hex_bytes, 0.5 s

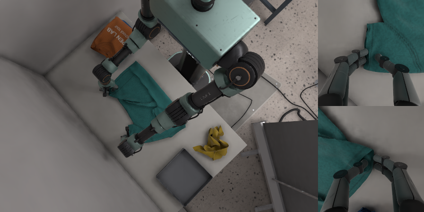R -286 1303 233, -5 98 -17, -100 -5 0, 13, tips 0 -16 146, 12 14 147, -12 15 147. L -158 1303 -46, -5 98 17, 100 4 8, 17, tips 0 17 146, 12 -15 147, -12 -18 147. Base. Camera 1322, 0 99 10, 100 0 0

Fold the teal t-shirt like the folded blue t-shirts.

8077C47FD800800800FFF80085D80080078A8018007B47FD8048367FD800800800FF1800792800800876801800864800800800800
